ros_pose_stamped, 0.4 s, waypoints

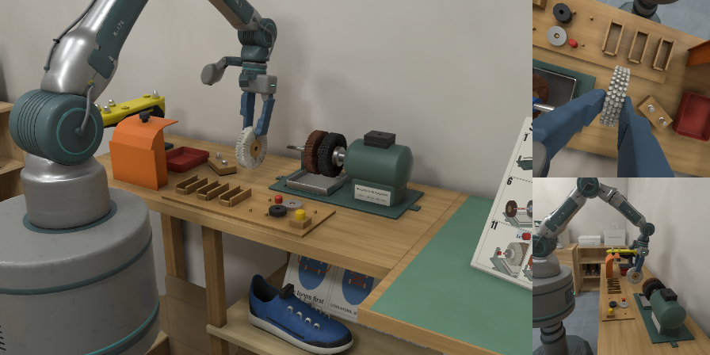R 576 33 128, -20 -2 -98, -11 99 0, 25. Base. Camera -480 -954 569, 70 62 -37, 65 -76 -3
pose: {position: {x: 0.5762, y: 0.0329, z: 0.1281}, orientation: {x: 0.053, y: -0.994, z: 0.005, w: 0.100}}
gripper: {position: 0.0252}
base: {forward: 0.0000, left: 0.0000, turn_left: 0.000}

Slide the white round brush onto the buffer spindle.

pose: {position: {x: 0.6307, y: -0.0049, z: 0.1280}, orientation: {x: 0.053, y: -0.999, z: 0.001, w: 0.002}}
gripper: {position: 0.0009}
base: {forward: 0.0002, left: 0.0000, turn_left: 0.000}
